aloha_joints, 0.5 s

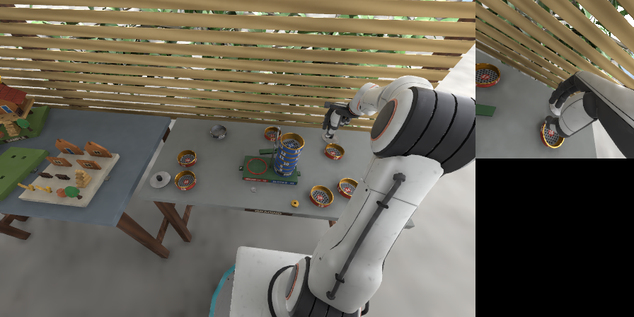R joints 20 26 93 13 31 -36, 729 -179 135, 0 4 -100, 99 -12 -1, 33, tips 22 40 175, 33 95 177, 9 94 177, -14 57 92, -30 56 83. Torso joints 475. Base. Camera 18 165 736, 63 8 -77, 12 -99 0
[0.347, 0.457, 1.630, 0.232, 0.535, -0.627, 0.24, 0.022, 0.040, 0.175, 0.033, 0.095, 0.177, 0.009, 0.094, 0.177, -0.014, 0.057, 0.092, -0.030, 0.056, 0.083, 0.475, 0.000, 0.000, 0.000]

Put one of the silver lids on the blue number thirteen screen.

[0.354, 0.732, 1.324, -0.046, 0.509, -0.245, 0.30, 0.021, 0.035, 0.176, 0.034, 0.097, 0.178, 0.009, 0.097, 0.178, -0.014, 0.057, 0.094, -0.030, 0.056, 0.085, 0.475, 0.000, 0.000, 0.000]
